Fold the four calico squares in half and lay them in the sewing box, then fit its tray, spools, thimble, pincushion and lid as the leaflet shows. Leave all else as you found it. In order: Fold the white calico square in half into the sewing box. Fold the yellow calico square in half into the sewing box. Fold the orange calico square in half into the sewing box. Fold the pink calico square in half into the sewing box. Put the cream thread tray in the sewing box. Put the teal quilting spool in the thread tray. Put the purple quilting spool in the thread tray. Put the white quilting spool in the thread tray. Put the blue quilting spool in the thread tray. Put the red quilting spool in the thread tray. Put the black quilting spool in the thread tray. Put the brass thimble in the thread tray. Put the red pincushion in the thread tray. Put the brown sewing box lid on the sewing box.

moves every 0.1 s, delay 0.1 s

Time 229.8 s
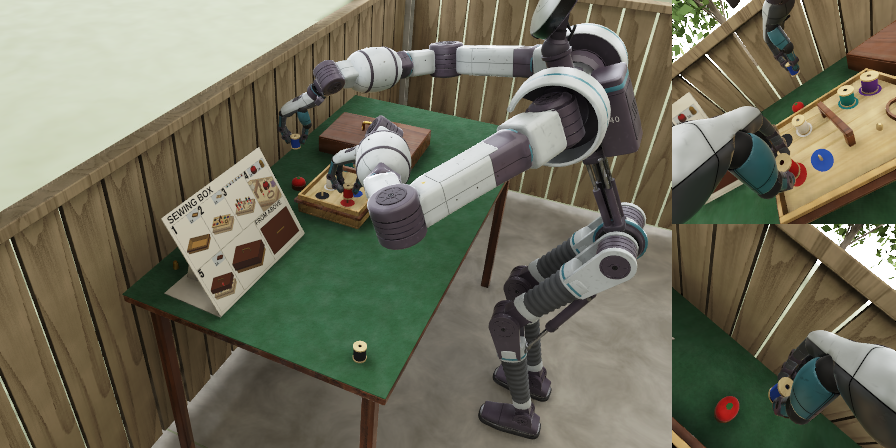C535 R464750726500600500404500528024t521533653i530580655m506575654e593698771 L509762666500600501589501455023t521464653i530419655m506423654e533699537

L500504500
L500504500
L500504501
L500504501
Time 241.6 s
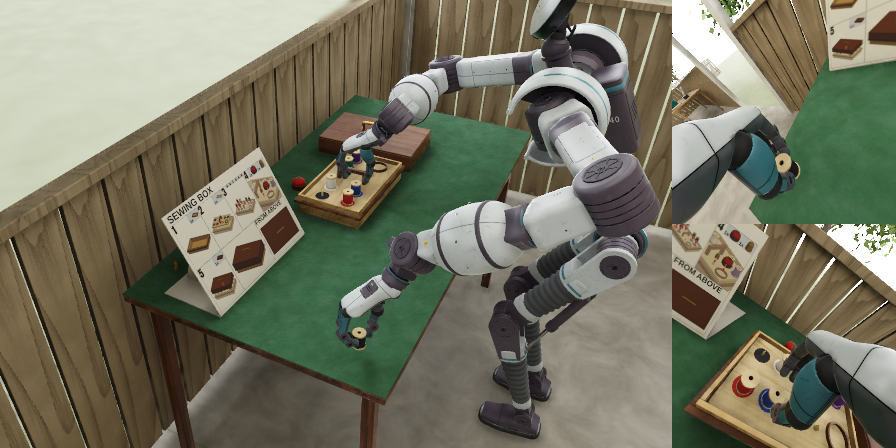C535 R515756679500600500411500545048t521524653i530592654m506592654e595711768 L514768517500600499592500538024t521465653i530419654m505423654e621649481

R518477523 L498470535500505500500
R520482525 L498478539500506500500
R520487525e520491522 L497486540500507500500e490506499
R520489524500501499500e521490521 L496491540500507500500
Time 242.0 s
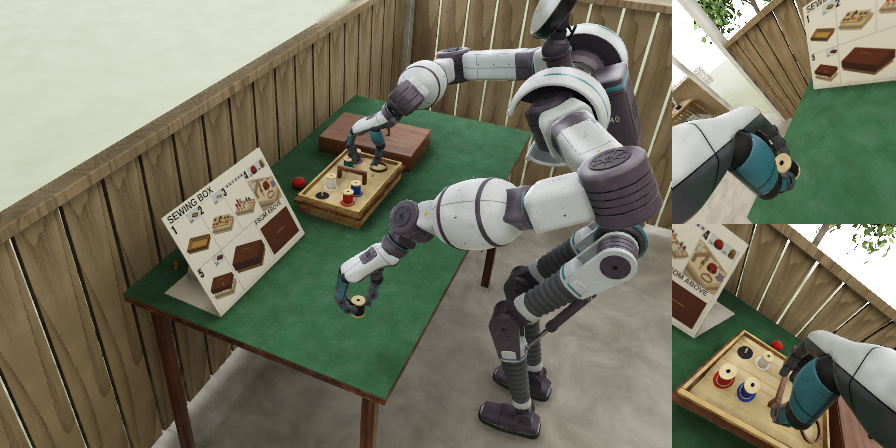C535 R523746689500600500411500545048t521524653i530592654m506592654e601706777 L513756532500600499595501531024t521465653i530419654m505423654e621645482

R520491524e522492520 L496494542501507499500
R521492524e524494521 L497494544501507499500
R521493525e526494521 L496494546500507500500
R521493526 L496494547500507500500
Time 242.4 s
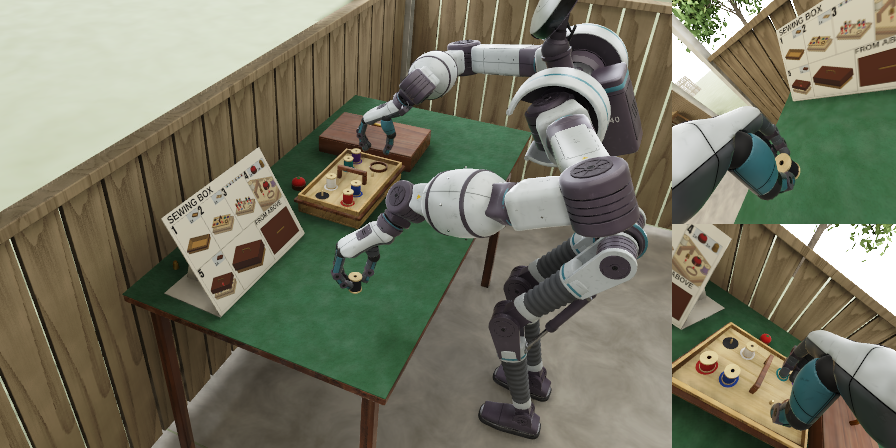C535 R532742699500600500411500545048t521524653i530592654m506592654e611703786 L512754551500600500598500520024t521465653i530419654m505423654e614650482

R521493526 L495495547500507500500
R522494525 L495497548500508500500
R521495524e530492518 L495497549500508500500
R520496524e530491517 L495497550501507500500
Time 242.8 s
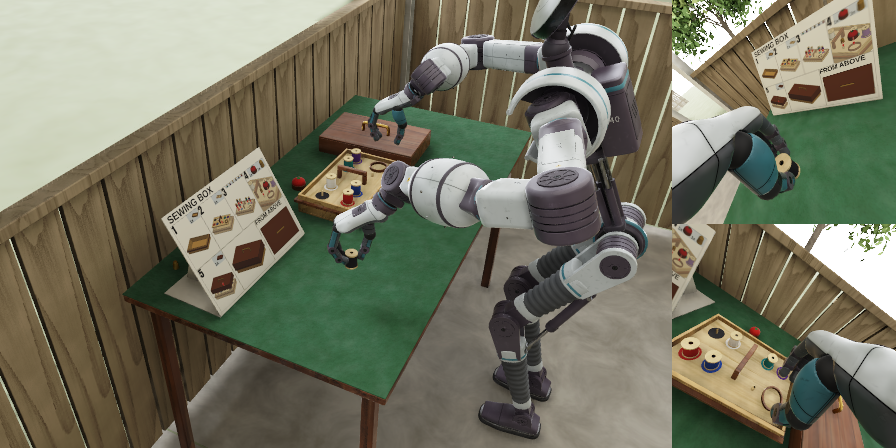C535 R542740711500600500411500545048t521524653i530592654m506592654e625701795 L509752572500600499600500509024t521465653i530419654m505423654e600656484

R519495523e530492515 L494498549501507500500
R518496522e530493514 L494499548500507500500
R517496520 L494499548500507500500
R515497519 L495500548500507500500
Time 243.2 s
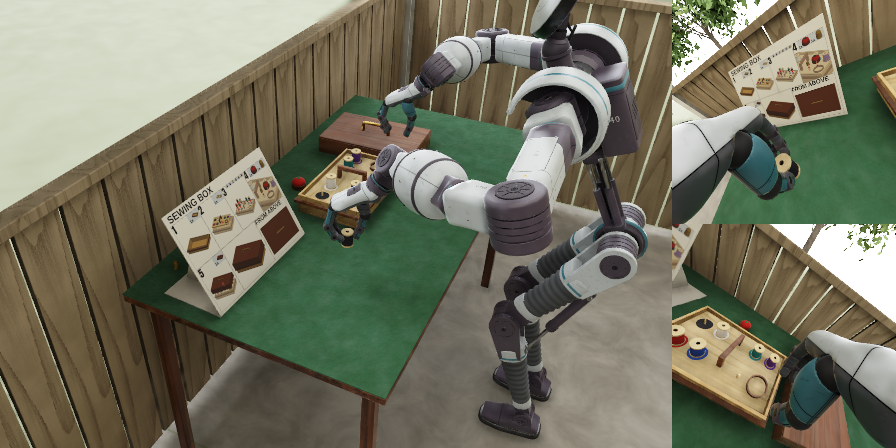C535 R550738720500600500411500545048t521524653i530592654m506592654e638697802 L507751593500600500600500499024t521465653i530419654m505423654e583666489

R514496518 L495500547500507500500
R513496517 L495500547500508500500
R513497516 L495501547500508500500
R512497515 L495501547500507500500
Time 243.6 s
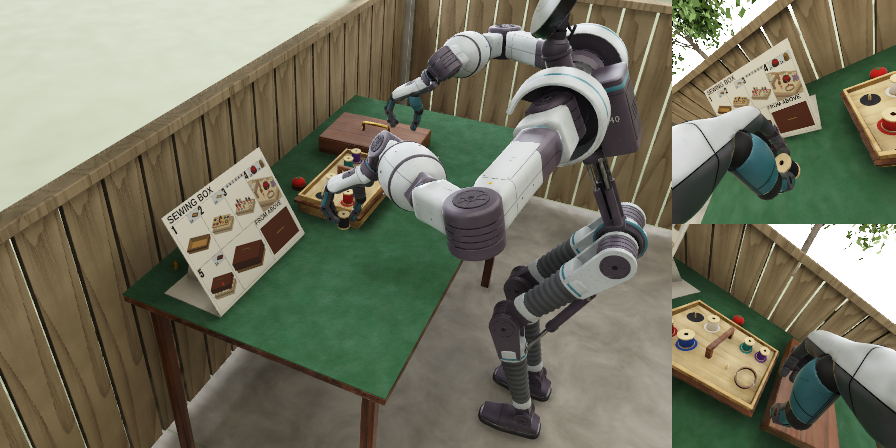C535 R556736728500600500411500545048t521524653i530592654m506592654e649695806 L505751614500600500599500487024t521465653i530419654m505423654e566677499

R511498514 L496500547500507500500e464518531
R511498514e522491506 L496500548500508500500
R511497514 L494500547500508501500
R510497513 L494501547501507500500
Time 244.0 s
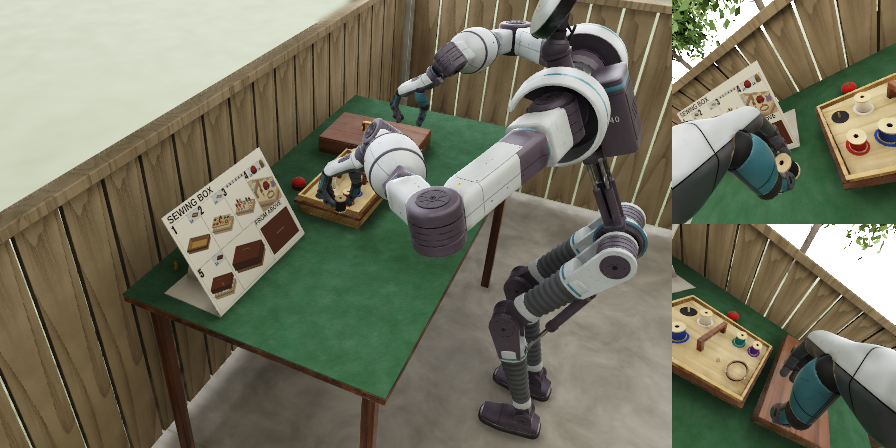C535 R561735734500600500411500545048t521524653i530592654m506592654e659693809 L503751634500600499597500476024t521465653i530419654m505423654e550685512

R509498512 L493501546501507500500
R509498511 L491501545501507501500
R509498511 L490501544500507501500
R508498510 L488502543500507500500e477508537
